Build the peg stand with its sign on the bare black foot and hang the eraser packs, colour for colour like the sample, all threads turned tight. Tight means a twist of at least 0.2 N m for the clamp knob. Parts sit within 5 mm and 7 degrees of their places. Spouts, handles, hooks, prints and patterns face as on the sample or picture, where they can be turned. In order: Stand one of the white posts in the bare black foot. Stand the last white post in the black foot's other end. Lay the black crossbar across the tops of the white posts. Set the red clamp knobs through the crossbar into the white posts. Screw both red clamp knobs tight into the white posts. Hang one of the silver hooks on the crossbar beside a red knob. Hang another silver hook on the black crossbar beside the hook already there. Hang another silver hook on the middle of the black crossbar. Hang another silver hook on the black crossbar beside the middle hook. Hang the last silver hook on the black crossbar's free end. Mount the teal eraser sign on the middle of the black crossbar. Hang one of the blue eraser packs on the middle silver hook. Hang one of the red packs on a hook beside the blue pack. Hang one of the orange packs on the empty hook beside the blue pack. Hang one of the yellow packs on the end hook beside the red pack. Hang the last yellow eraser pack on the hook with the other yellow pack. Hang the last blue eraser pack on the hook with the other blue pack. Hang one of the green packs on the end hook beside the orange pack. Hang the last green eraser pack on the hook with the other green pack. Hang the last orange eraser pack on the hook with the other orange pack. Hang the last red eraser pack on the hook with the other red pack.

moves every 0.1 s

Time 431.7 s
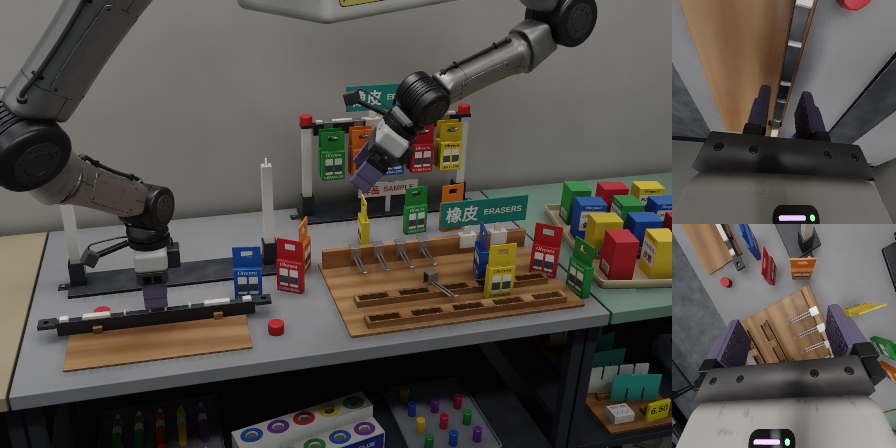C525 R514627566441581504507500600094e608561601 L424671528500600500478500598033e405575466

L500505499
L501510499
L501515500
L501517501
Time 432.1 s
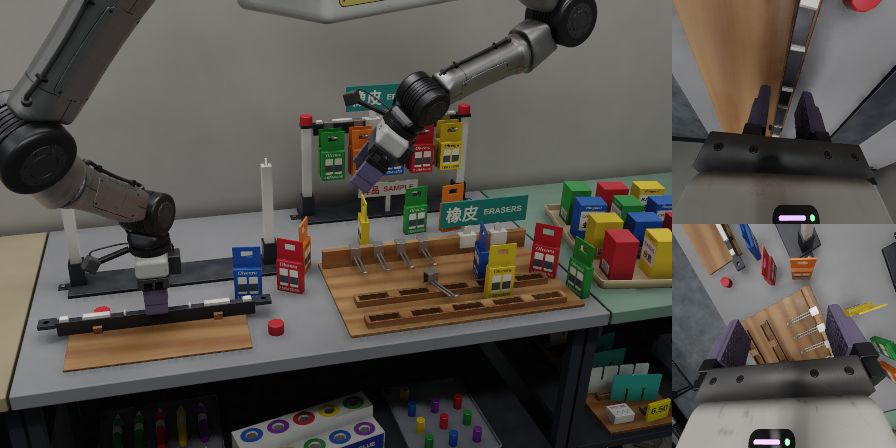C525 R514627566441581504507500600094e608561601 L425675527500600500478500598033e406577467

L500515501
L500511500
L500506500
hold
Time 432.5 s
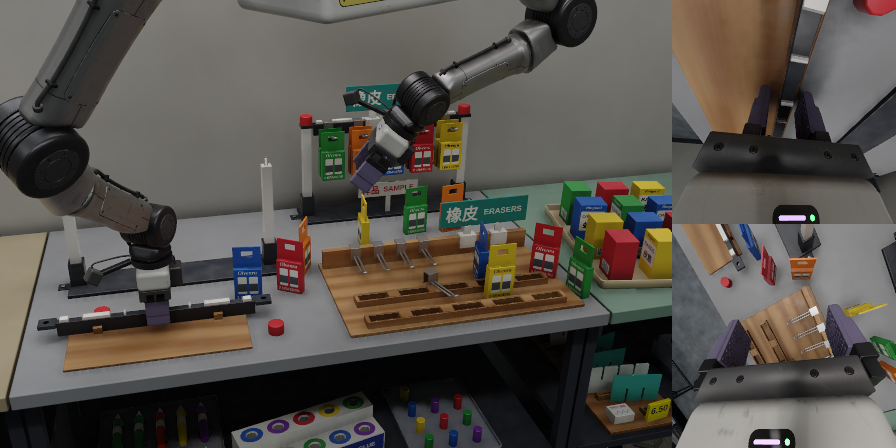C525 R514627566441581505507500600094e608561601 L425680527500600500478500598033e409579469

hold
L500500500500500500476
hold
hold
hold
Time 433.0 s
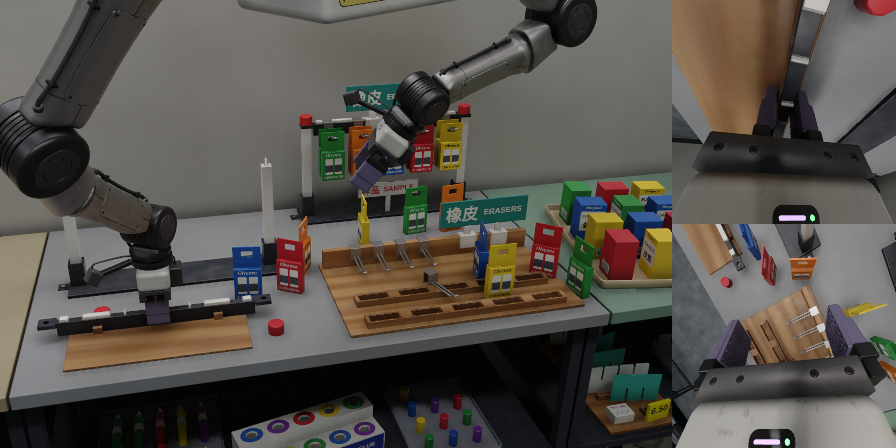C525 R514627566441581504507500600094e608561601 L425680527500600500478500598016e409579469

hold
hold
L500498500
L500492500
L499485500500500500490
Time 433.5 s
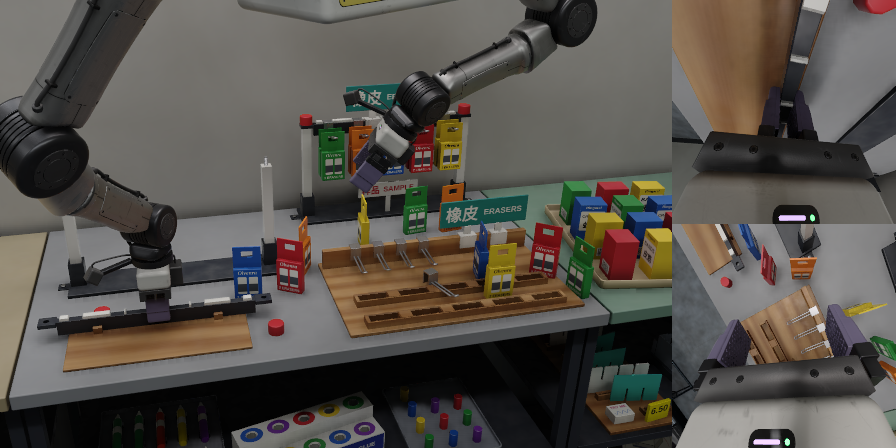C525 R514627566441581504507500600094e608561601 L425679527500600500478500598013e408579468

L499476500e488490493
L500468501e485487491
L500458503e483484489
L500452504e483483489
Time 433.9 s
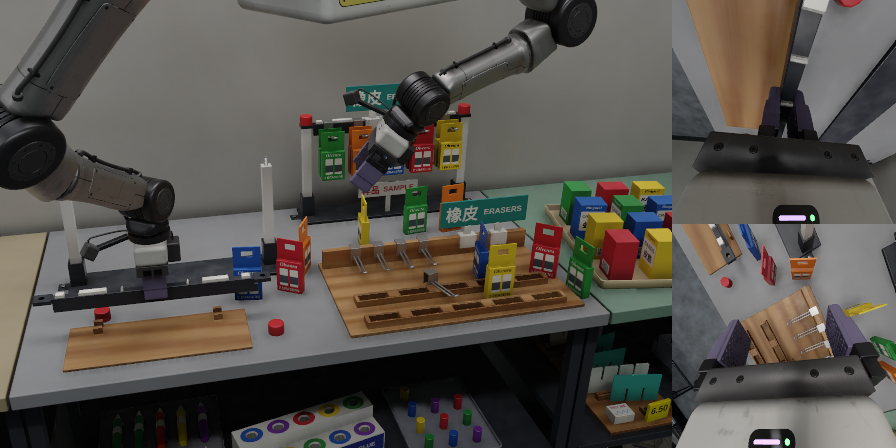C525 R514627566441581504507500600094e608561601 L425666528500600500478500598013e402573464

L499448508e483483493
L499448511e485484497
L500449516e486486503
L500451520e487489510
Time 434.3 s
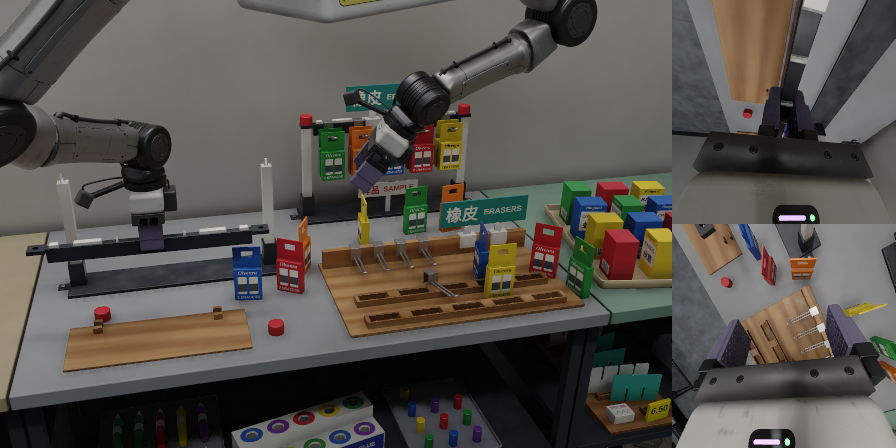C525 R514627566441581504507500600094e608560601 L425643532500600500478500598013e396566462

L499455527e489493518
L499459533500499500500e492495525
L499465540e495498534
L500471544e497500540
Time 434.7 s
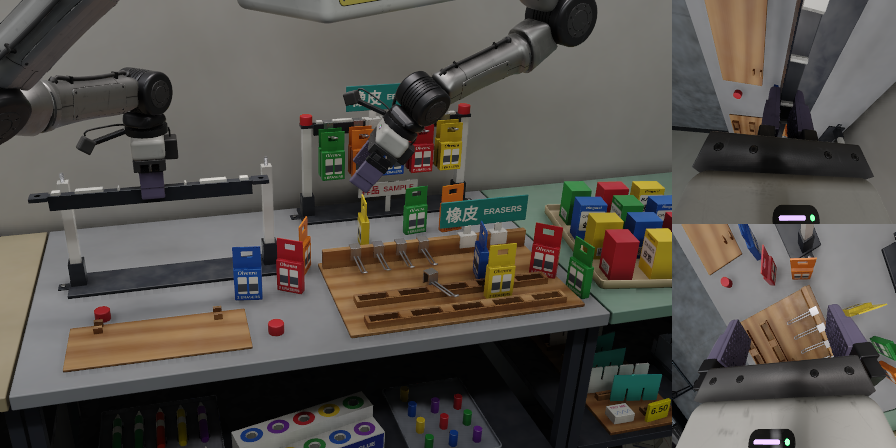C525 R514627566441581504507500600094e608560601 L424626546500600500477500597013e392564472

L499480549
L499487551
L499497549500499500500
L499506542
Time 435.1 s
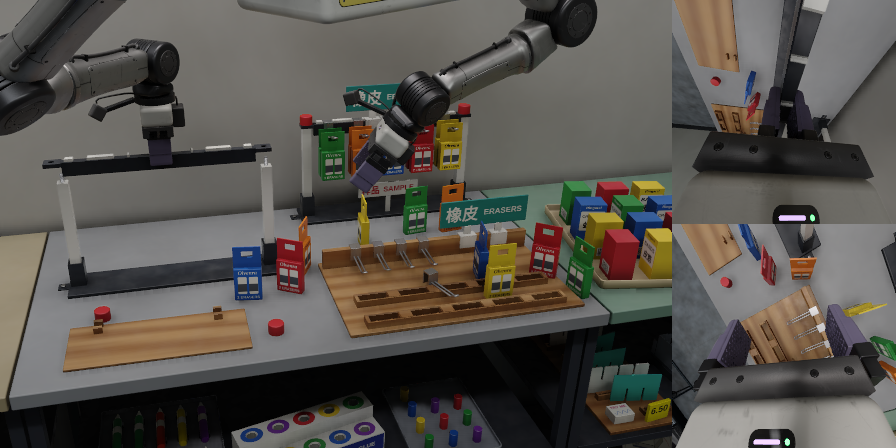C525 R514627566441581505508500600094e608561601 L424620566500600500477500597013e394565491

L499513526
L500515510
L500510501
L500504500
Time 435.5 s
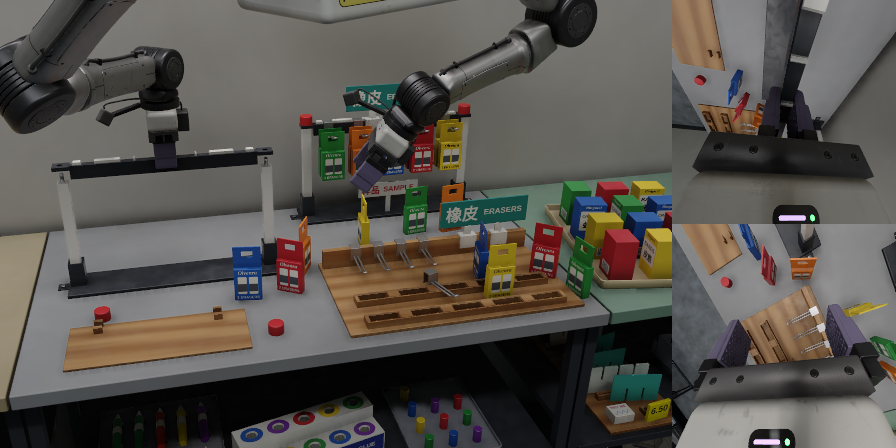C525 R514627566441581504508500600094e608561601 L424625573500600500476500597013e397567497

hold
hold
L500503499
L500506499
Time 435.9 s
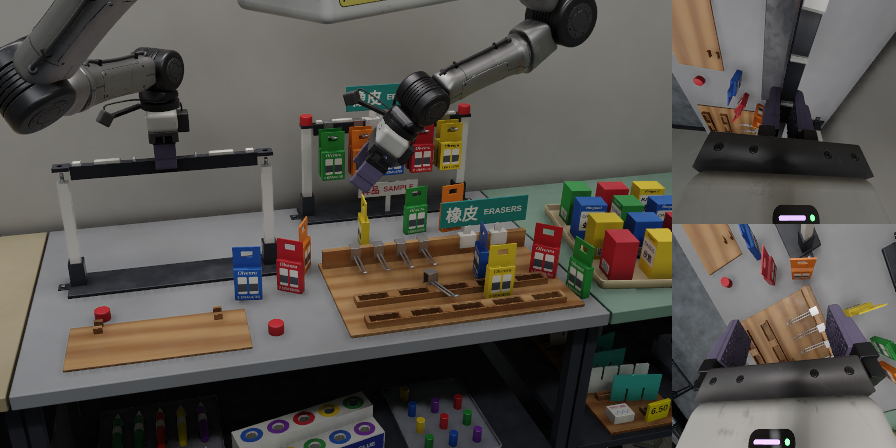C525 R514627566441581504507500600094e608561601 L423626573500600500476500597013e397567497

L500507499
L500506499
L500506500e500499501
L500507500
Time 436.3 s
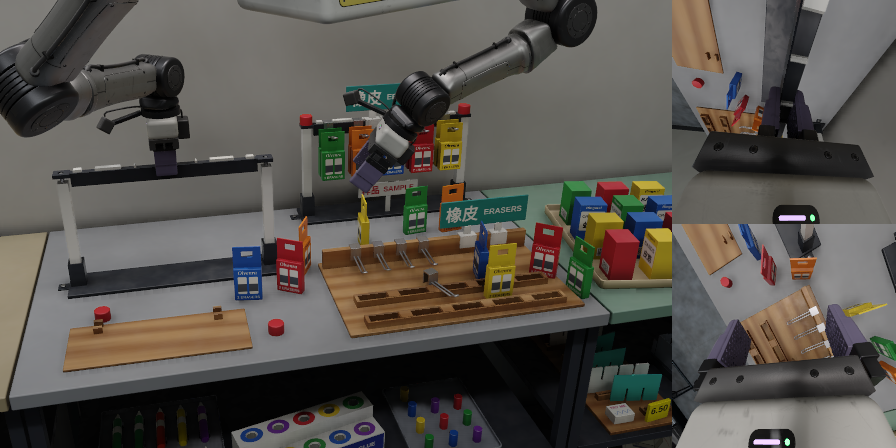C525 R514627566441581504507500600094e608561601 L424629573500600500476500597013e398568497

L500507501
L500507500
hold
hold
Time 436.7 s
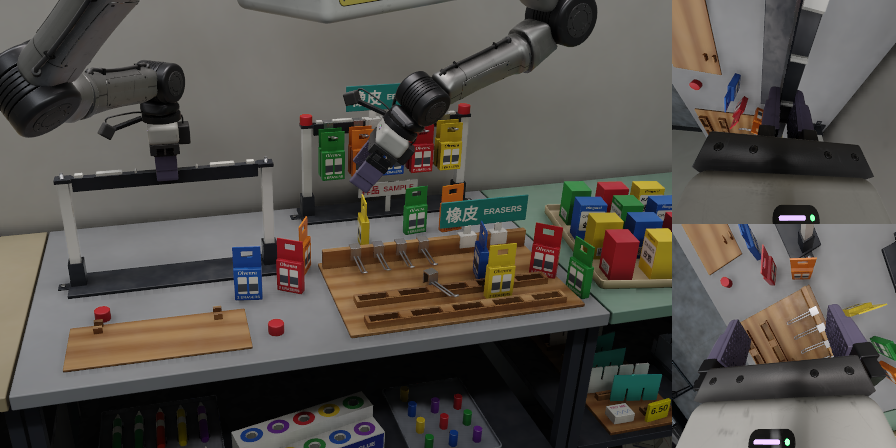C525 R514627566441581504507500600094e608560601 L424631573500600500476500597013e399569497

L500501499
hold
L500502500500500500515
hold
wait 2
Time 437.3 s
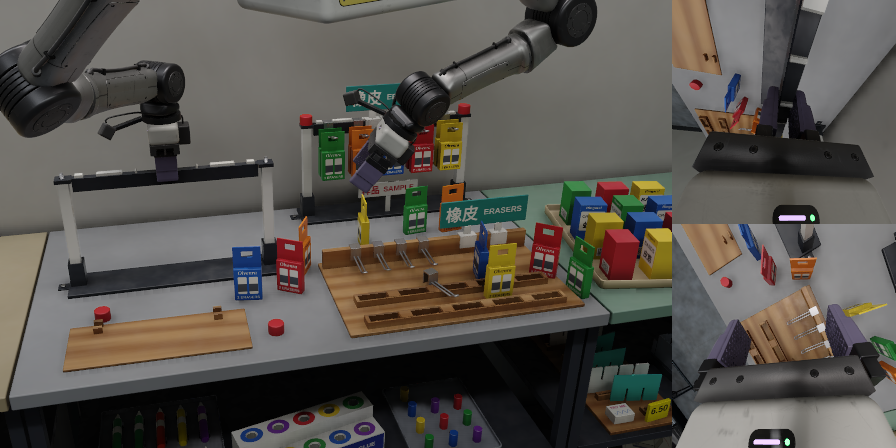C525 R514627566441581504507500600094e608560601 L424632573500600500476500597021e399569497

hold
hold
L500498500
L500491500
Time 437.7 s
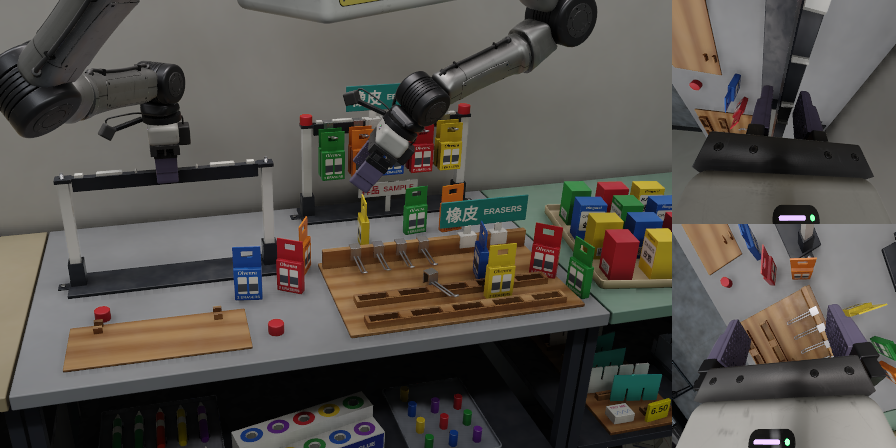C525 R514627566441581504507500600094e608561601 L424631573500600500476500597028e399569497

L499484499
L497477497500504500500
L494474492499509500517
L488481481500521500500
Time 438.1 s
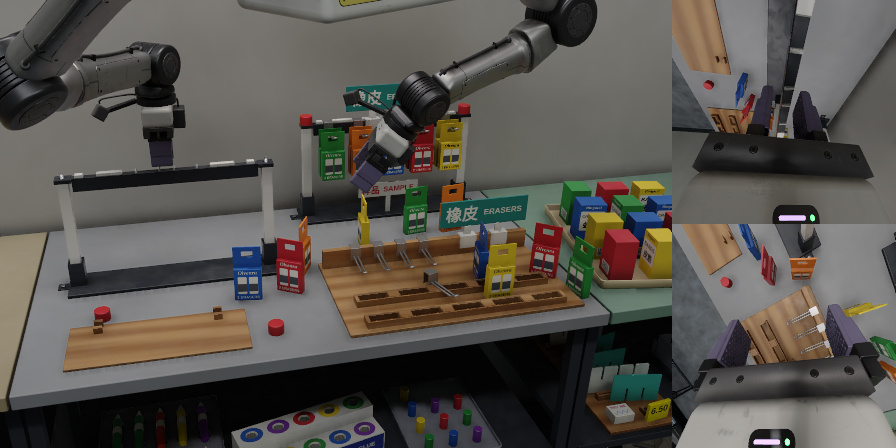C525 R514627566441581504507500600094e608560601 L422622571500600500486500599028e395565495

L481491469500532499500e476478473
L477501462499537499500e476477468
L476506463500538500500e481479468
L477513464500539500500e486482468
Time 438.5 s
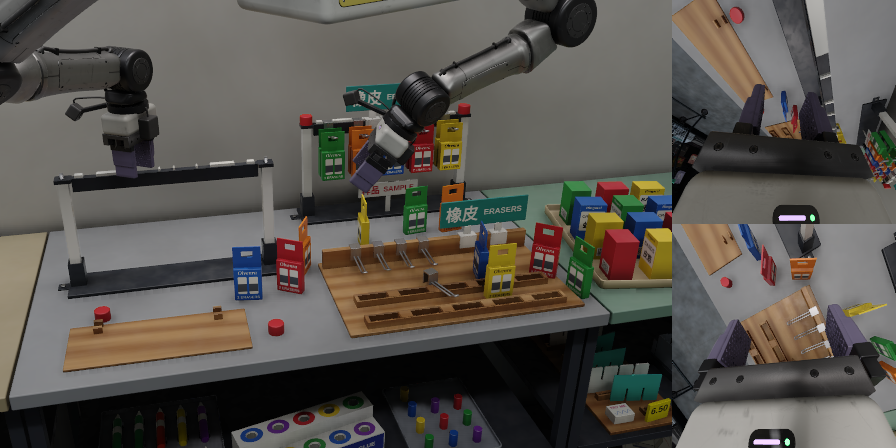C525 R514627566441581504507500600094e608561601 L412622556500600500539500592045e386557483

L477518464500539500500e490484470
L477528464500538500500e493488473
L478538465500537500500
L481548469499532500500
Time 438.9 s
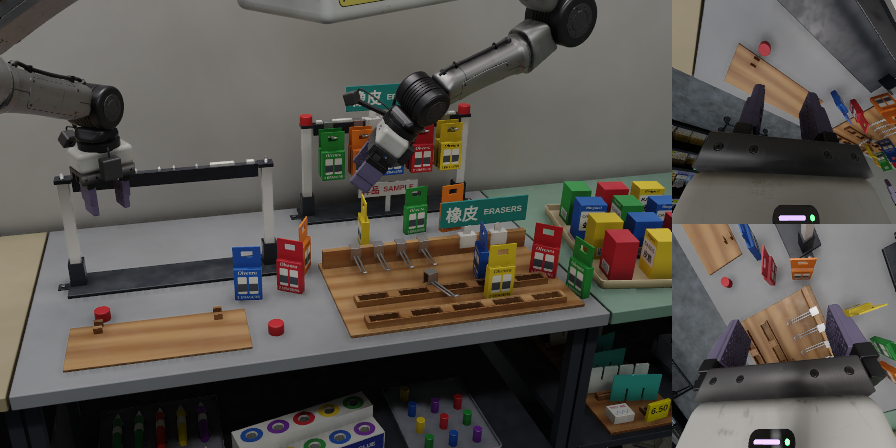C525 R514627566441581504507500600094e608561601 L403636541500600500581500558045e383552472

L484555474499527500500
L489560481500520500500
L492562487501514500500e514522512
L495557492500509500500
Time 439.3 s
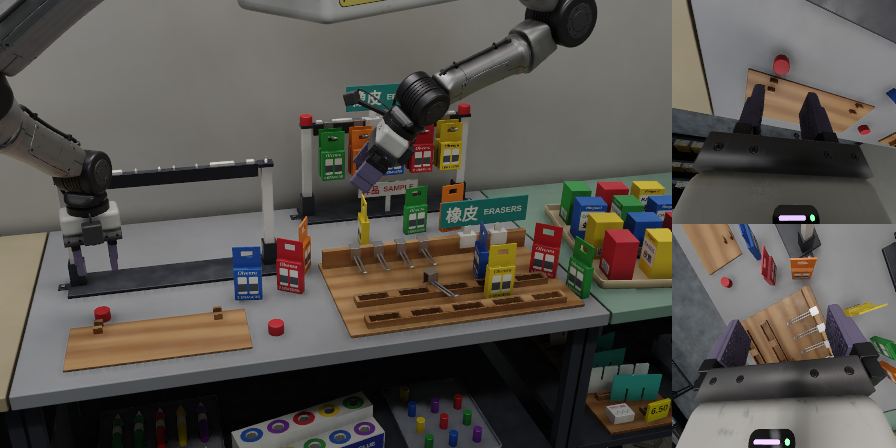C525 R514627566441581505508500600094e608561601 L398662533500600500594500534045e388559473

L497548496500505500500
L499535498
L500523499
L500510500
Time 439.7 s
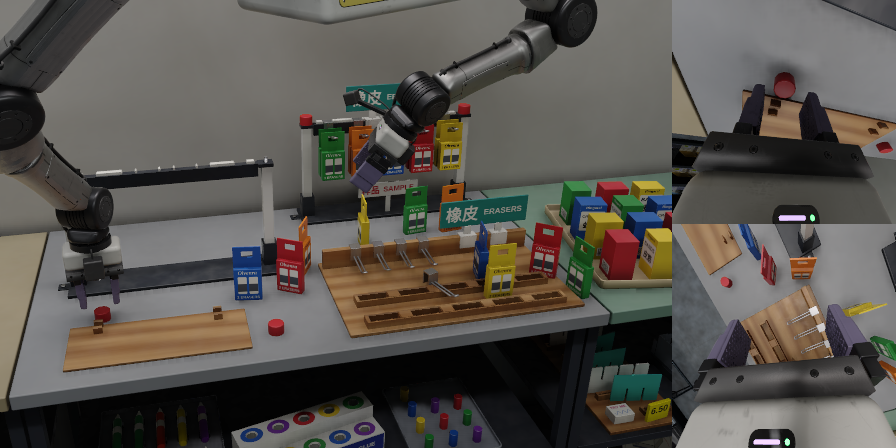C525 R514627566441581505508500600094e608561601 L398675532501600500595500532045e394567479

L500503501
hold
hold
L500506500
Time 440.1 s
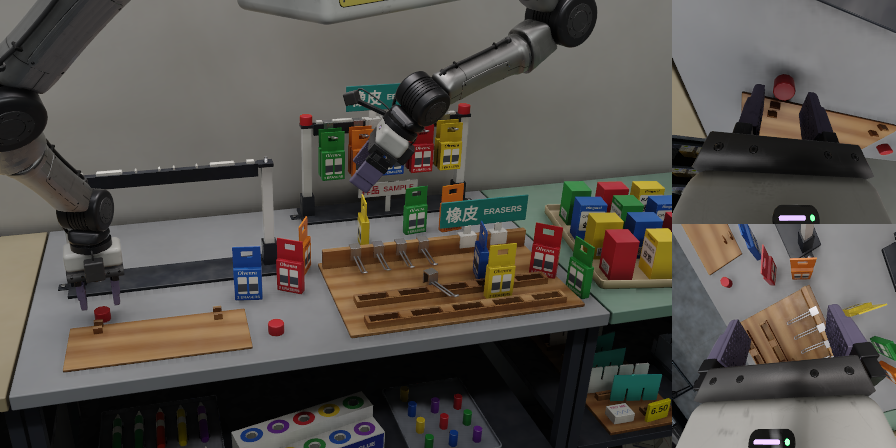C525 R514627566441581504507500600094e608561601 L398676532500600500595500532045e394567479

L499513500
L500517501
L500515501500500501479
L500509500
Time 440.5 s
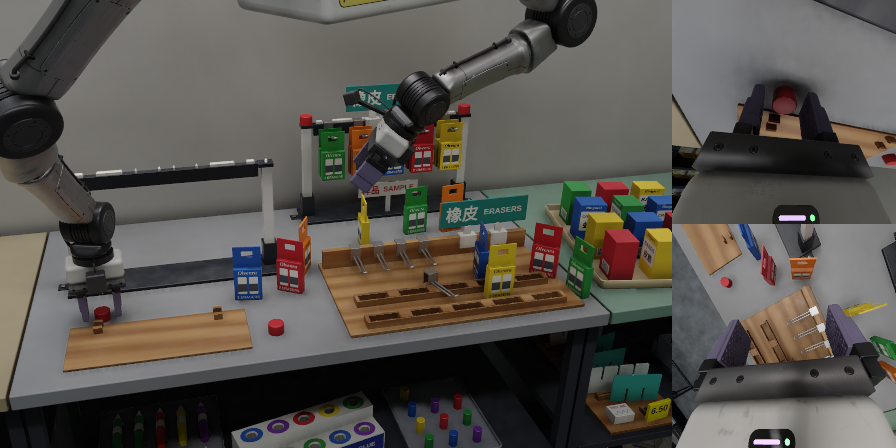C525 R514627566441581505508500600094e608561601 L398682533500600500595500532045e398571482

hold
hold
hold
hold
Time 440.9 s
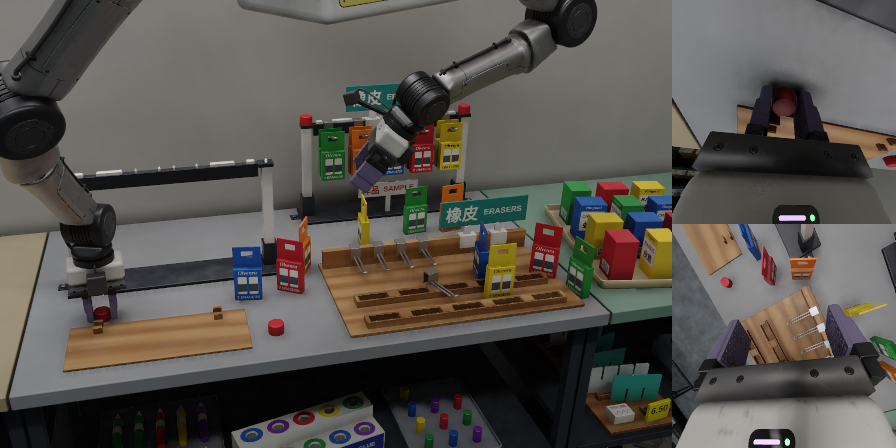C525 R514627566441581504507500600094e608561601 L398682532500600500595500532028e399571483

hold
L500500500500500500493
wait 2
R499501499500500500460 L500498500
R496505495500498498460 L500492500
R490511488501495495460 L499483500
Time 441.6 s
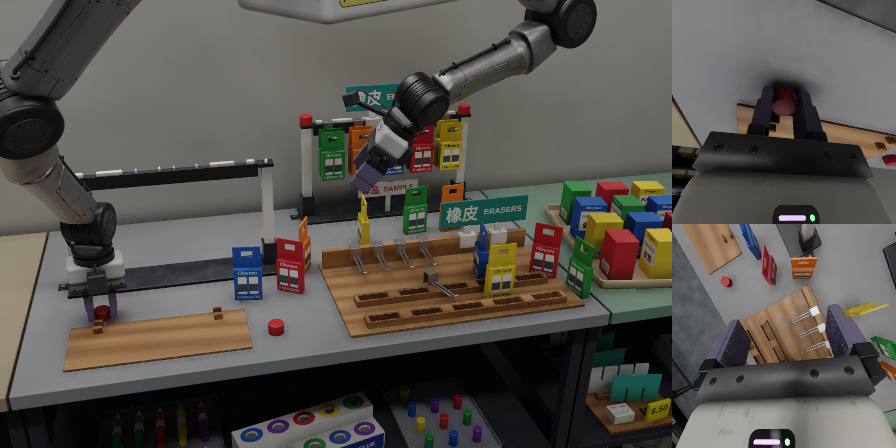C525 R514628565442582504507500600094e607562601 L398681533500600500595500532028e398571482

R482519480502492492500 L498469501500498500500e482481488
R476526472503489489460 L497457503500494499500
R472530468503487487500 L494447507500485499500
R472531467503486486500 L493442510500476500500
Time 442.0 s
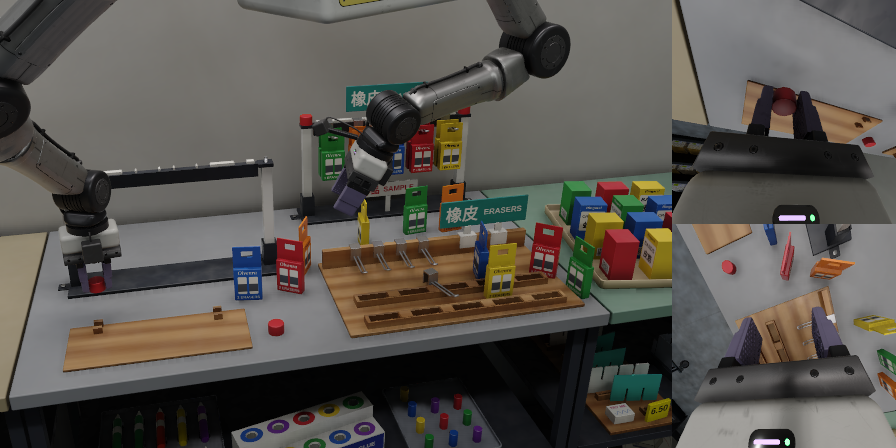C525 R505638554455589500491496600058e594576595 L397664534500600500591500542028e390562475

R472531467503486486500 L491443514500469500500
R472531467504486486500 L489449516500464500500e488482492
R472532467504486486500 L489457518500462500500
R472531467503487487500 L488463519500462500500
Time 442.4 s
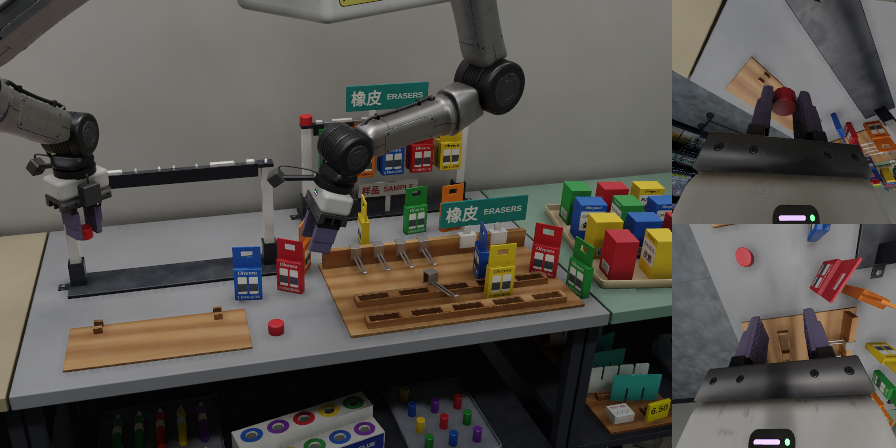C525 R493652540474597497470494595045e571590585 L392642540499600500560500580028e385554471

R472531467503487487500e442518475 L489469518500461499500
R472532468503487486500 L488472518500461500500
R474533472503487487500 L488475518500462500500
R480533475502489489500 L489477517500462500500e498498508
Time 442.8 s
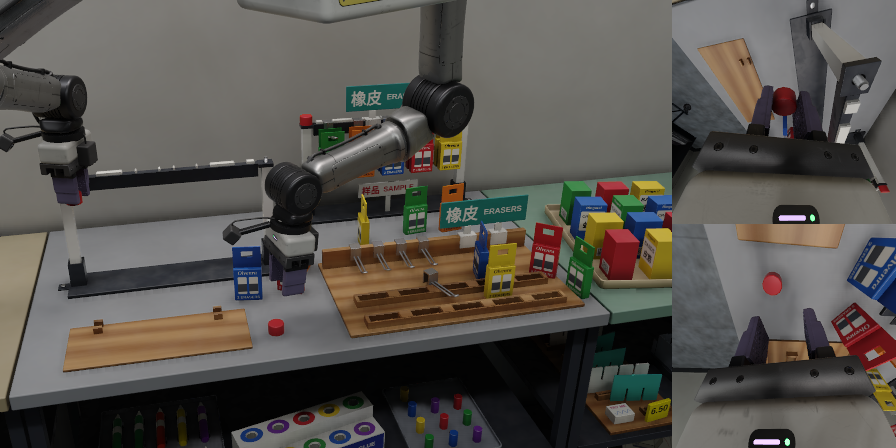C525 R481666527494600499451498587045e547596573 L387630548500600500508500600028e384553472

R488528484501493493500 L490479517500462500500e498498509
R494520493501497497500 L489480518500461500500e499500510
R499511499 L489482519500462500500e501502511
L489484517500462500500e501502512
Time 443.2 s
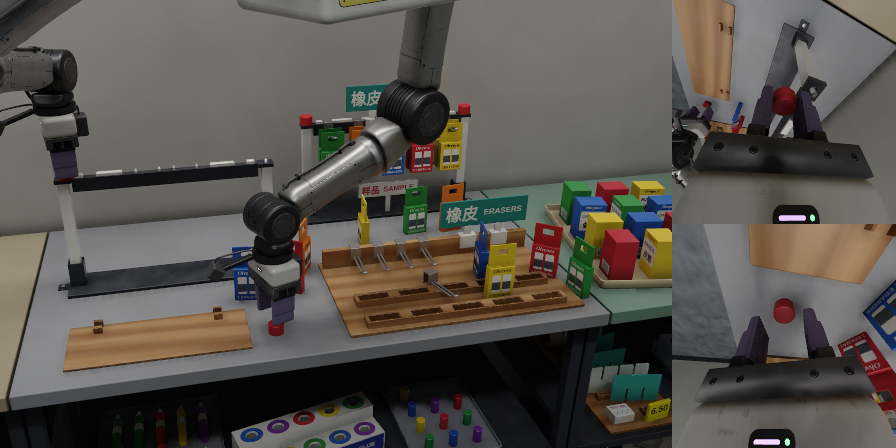C525 R477675523500600501446500584045e537596567 L383621555500600499453501588028e383553477

L489488517500462501500e502503513
L489493516500464501500e504505514
L493503512500475500500e505506511
L496511506500487500500
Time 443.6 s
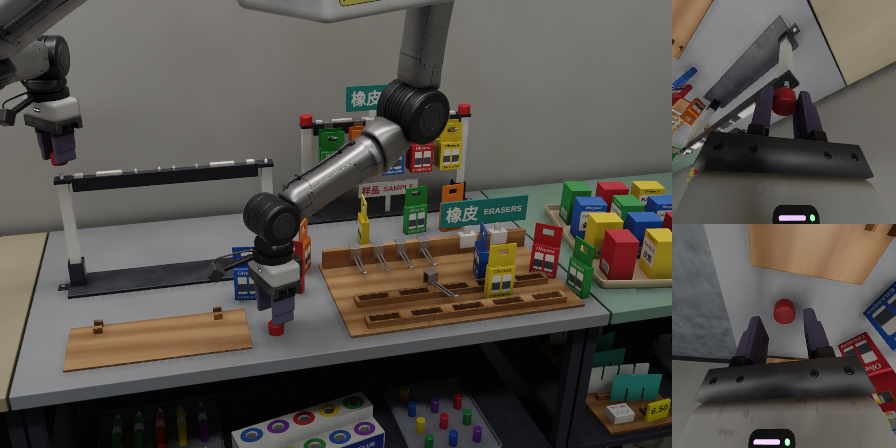C525 R477675523500600500446500584045e537596567 L378618562500600499417501556028e385555482

L499510502
hold
L500501499501500500500
L500500499
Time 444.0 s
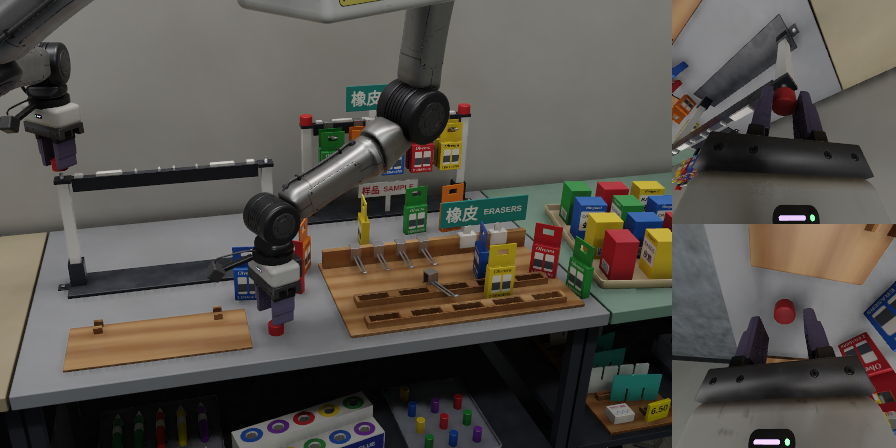C525 R477675522500600500446500584045e538596567 L378621562500600500415500552028e386556483

hold
R500501501
R501507501
R502513501
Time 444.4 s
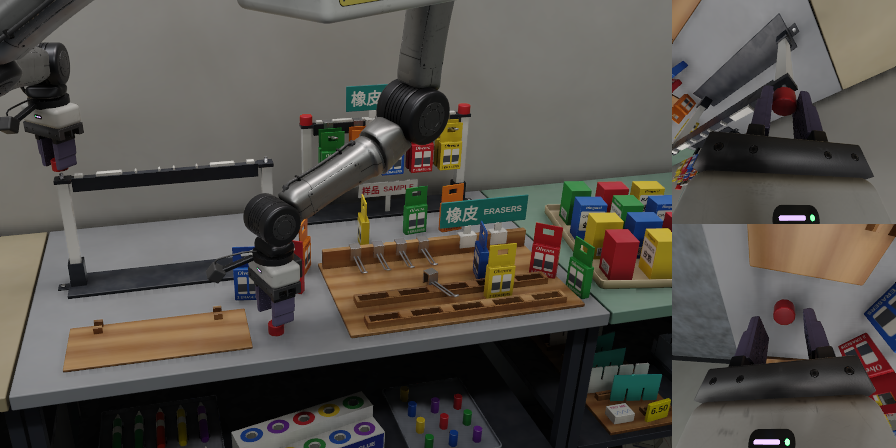C525 R477676523500600500446500584045e537596566 L378621562500600500415500552028e386556483

R502516501
R501515501500500500478
R500510500
hold
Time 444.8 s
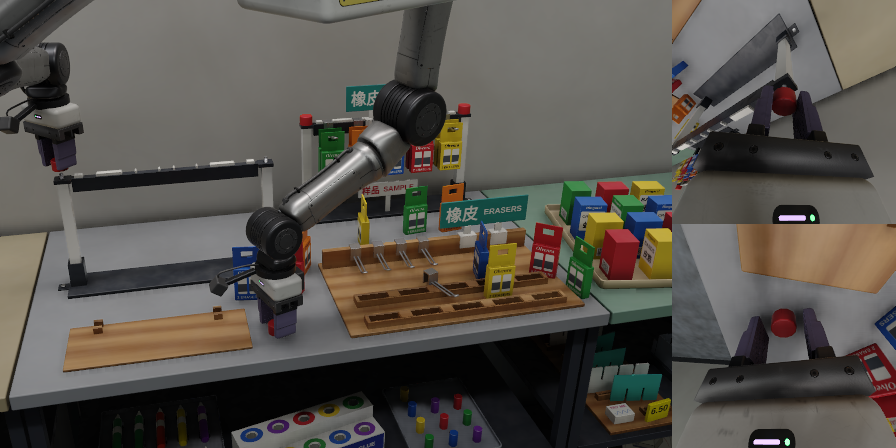C525 R478682523500600500446500584043e536596564 L378621562500600500415500552028e386556483

hold
hold
hold
R500498500
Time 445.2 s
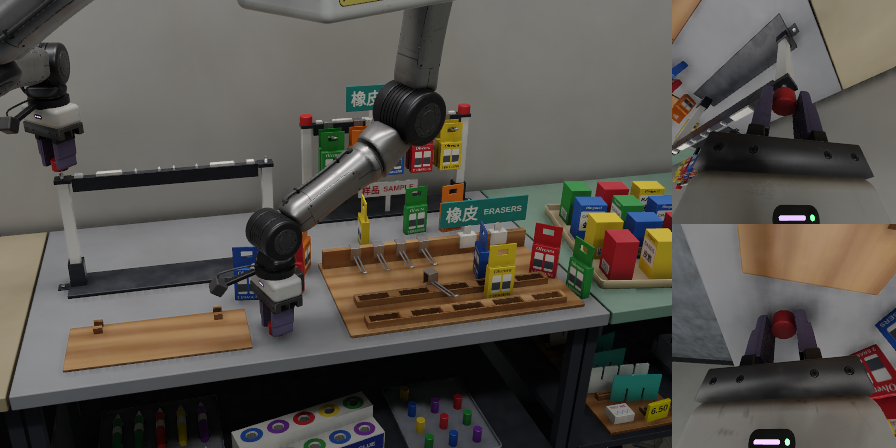C525 R478682523500600500446500584028e536596564 L378621562500600500415500552028e386556483

R500492500500500500492
R500484501
R500472503500497500500
R499461507500492500500
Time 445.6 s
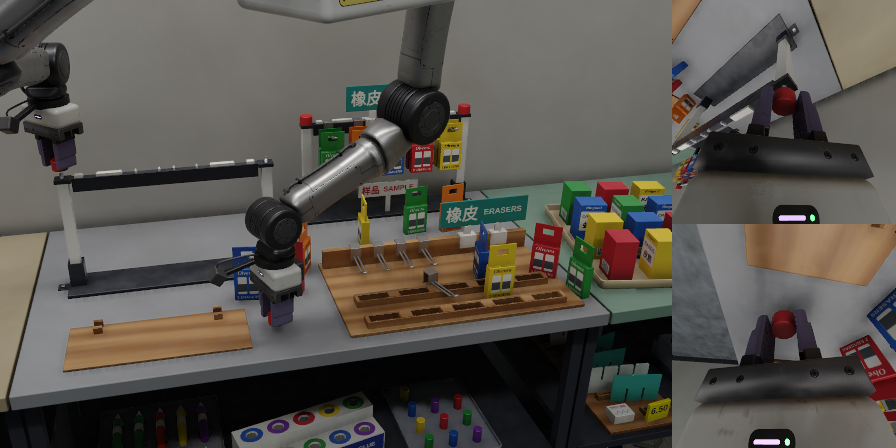C525 R478675523500600500445500583028e538596567 L378621562500600500415500552028e386556483

R498451515500482500500
R496448523500473500500e497494544
R496452530500466500500e489490550
R496458532500463500500
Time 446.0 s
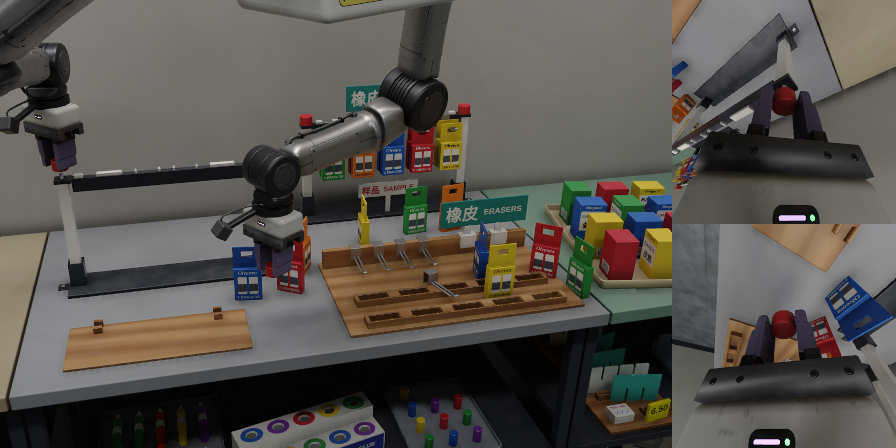C525 R477655532499600500419499559028e538594584 L378621562500600500415500552028e386556483

R496465531500462499500
R495470532500462499500
R495473532500462500500
R496475532500462500500
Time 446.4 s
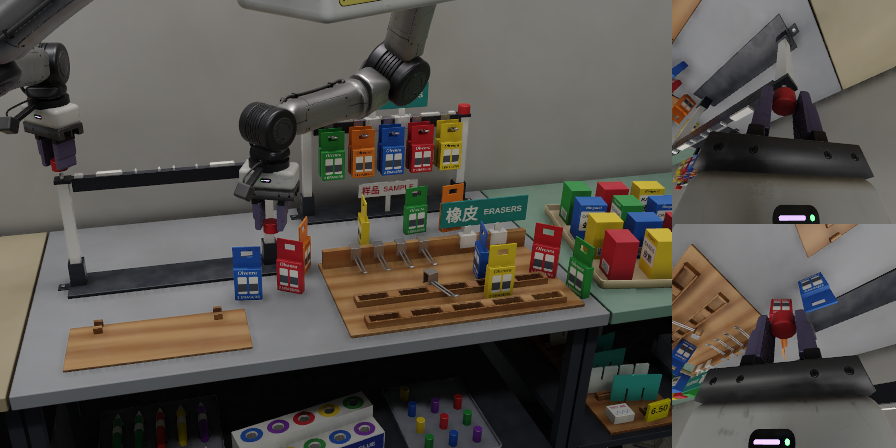C525 R475641545500600500400500507028e532586603 L378621562500600500415500552028e386556483

R496477532500463500500
R495478532500463500500
R495479532500462500500
R495479531500462500500
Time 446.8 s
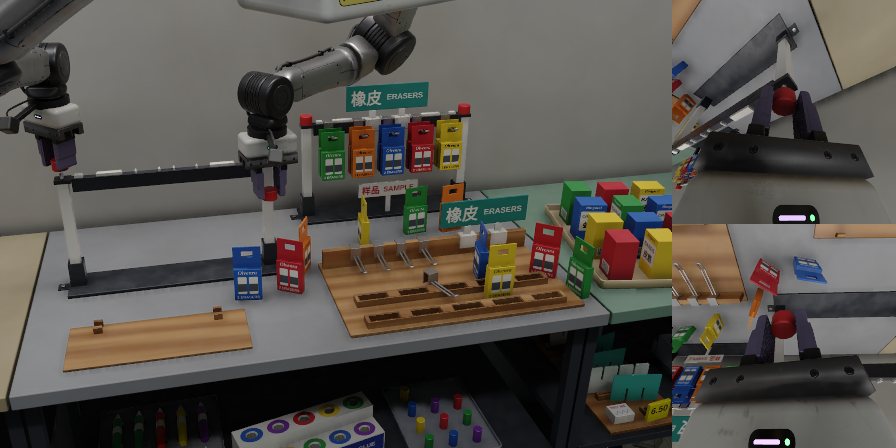C525 R473632559500600500411500454028e526575620 L378621562500600500415500552028e386556483

R495478531500462500500
R496479531500463500500
R496479532500463500500
R496481532500463500500
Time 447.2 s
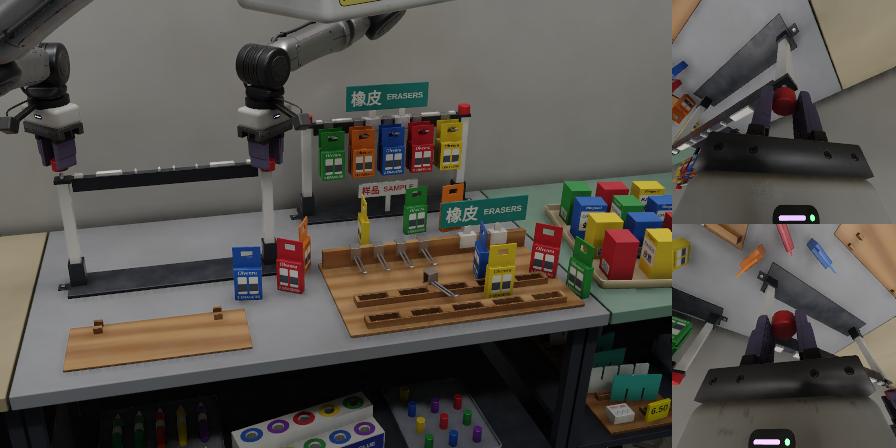C525 R471622572500600500449500414028e522560634 L378621562500600500415500552028e386556483

R495484532500462500500
R496490529501464500500
R497501520501476500500
R498510510500489500500
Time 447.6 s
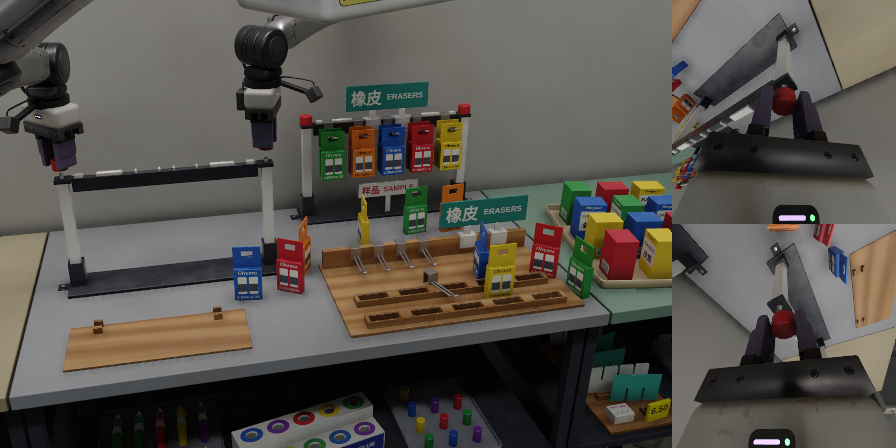C525 R469618584500600500494500400028e521548642 L378621562500600500415500552028e386556483

R500509503500496500500
hold
R500501500
hold
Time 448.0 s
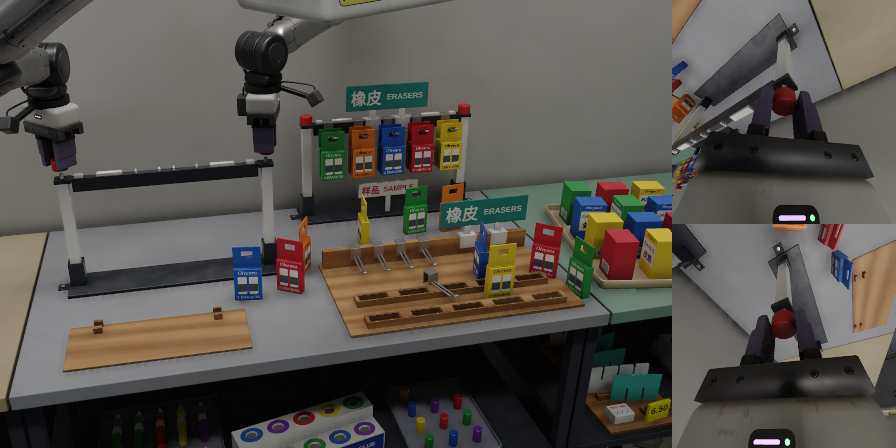C525 R469621585500600500498500400028e522548641 L378621562500600500415500552028e386556483

L500501500
R499502500 L500503501
R498505501 L500506501
R499507501 L500506501
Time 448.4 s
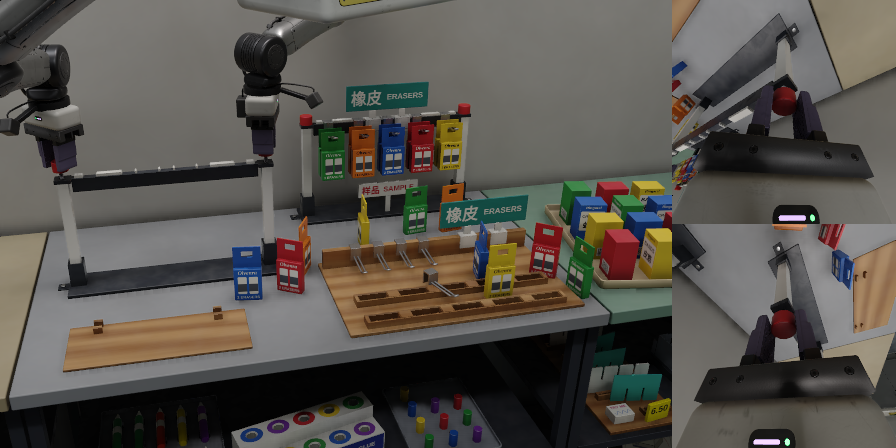C525 R469622585500600500498500400028e521549641 L378622562500600500415500552028e386557483

R500506500 L500506500
R500506500 L500505500
R500505500 L500505500
hold
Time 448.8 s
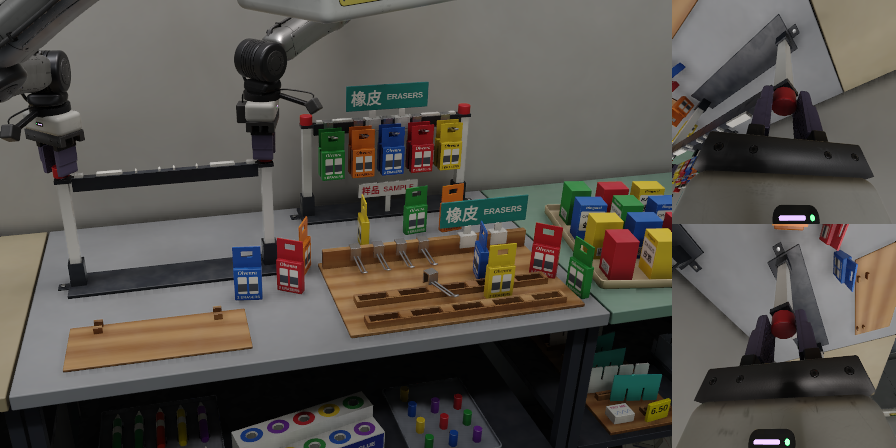C525 R469624585500600500498500400028e521550640 L378624562500600500415500552028e387557484

R500501500
hold
hold
R500501500500524500500 L501501500500523500500
R500501501500549500500 L501501500500545500500
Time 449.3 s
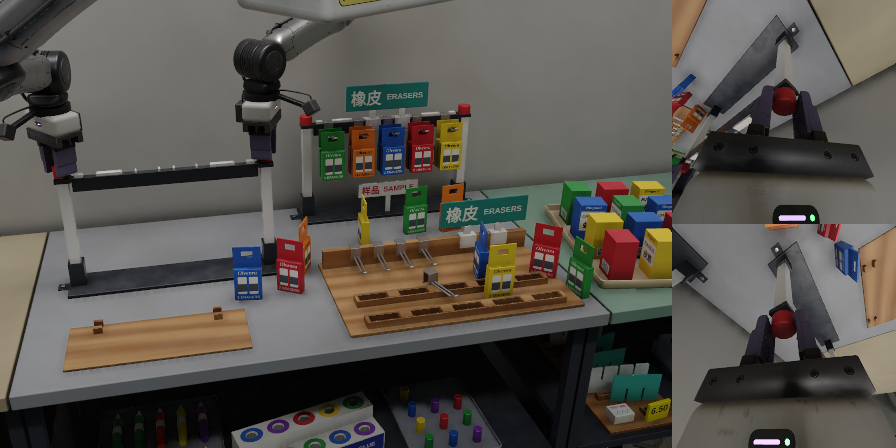C525 R469624585500600500475500403028e522551640 L378624562500600500428500570028e386557484

R501501501500560500500 L501501500500555500500e492488503
R501501501500561500500 L501501500500556500500
R500501500500562500500 L501501499500557500500
R500501500499562500500 L501501499501556500500
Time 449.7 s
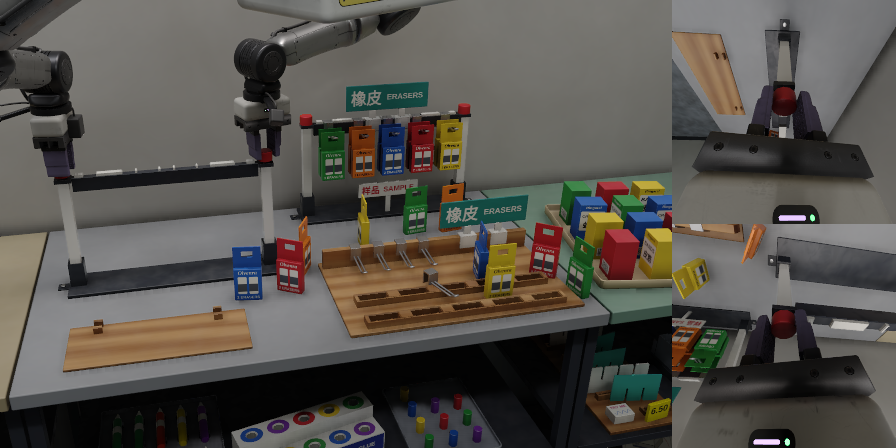C525 R469624585501600501409501459028e530560635 L378624562500600500502500600028e383552485

R501501500499561500500 L500501499500556500500e494489503
R501501501500561501500 L500501500500556500500
R501501501500561500500 L500501500500556499500
R501501500500561500500 L500501499500556499500
